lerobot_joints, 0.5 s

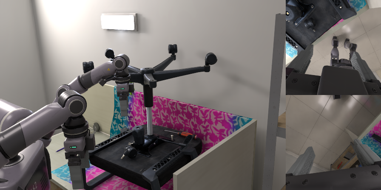R joints 163 26 -135 71 -33 111 -150, 376 -251 567, 0 0 -100, 0 100 0, 94. L joints 146 11 -144 36 -30 116 -168, 476 251 567, 0 0 -100, 0 -100 0, 94. Torso joints 368. Camera 562 -1002 1027, 0 95 -30, 100 -1 -5
{"right_j1.pos": 163.1, "right_j2.pos": 26.4, "right_j3.pos": -134.9, "right_j4.pos": 71.4, "right_j5.pos": -32.9, "right_j6.pos": 111.4, "right_j7.pos": -150.5, "right_grip.pos": 100, "left_j1.pos": 145.7, "left_j2.pos": 10.5, "left_j3.pos": -144.0, "left_j4.pos": 35.7, "left_j5.pos": -30.5, "left_j6.pos": 116.4, "left_j7.pos": -167.9, "left_grip.pos": 100, "t1.pos": 367.5}

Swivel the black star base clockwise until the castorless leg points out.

{"right_j1.pos": 163.2, "right_j2.pos": 27.1, "right_j3.pos": -134.9, "right_j4.pos": 73.0, "right_j5.pos": -33.2, "right_j6.pos": 110.5, "right_j7.pos": -150.0, "right_grip.pos": 100, "left_j1.pos": 145.8, "left_j2.pos": 12.0, "left_j3.pos": -141.7, "left_j4.pos": 38.4, "left_j5.pos": -32.3, "left_j6.pos": 115.2, "left_j7.pos": -166.3, "left_grip.pos": 100, "t1.pos": 419.8}
